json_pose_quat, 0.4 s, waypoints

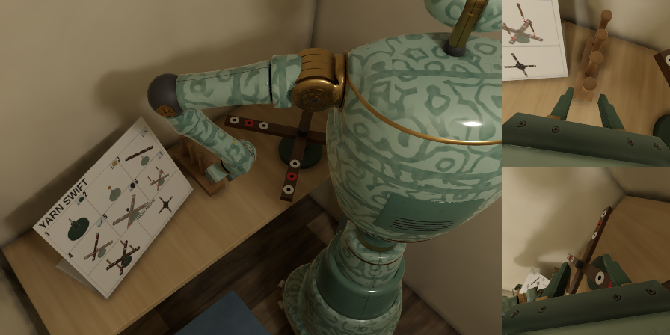R 319 45 166, 57 79 -23, 49 -55 -68, 62. L 147 481 115, 38 39 -84, 73 -69 1, 46. Base. Camera -690 325 1261, 60 4 -80, 7 -100 0
{"right": {"position": [0.319, 0.045, 0.166], "rotation": [0.471, -0.781, -0.070, -0.404], "gripper": 0.062}, "left": {"position": [0.147, 0.481, 0.115], "rotation": [0.107, -0.881, -0.380, -0.261], "gripper": 0.046}, "base": [0.000, 0.000, 0.000]}

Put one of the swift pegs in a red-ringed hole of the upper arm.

{"left": {"position": [0.168, 0.504, 0.058], "rotation": [0.106, -0.881, -0.380, -0.261]}}
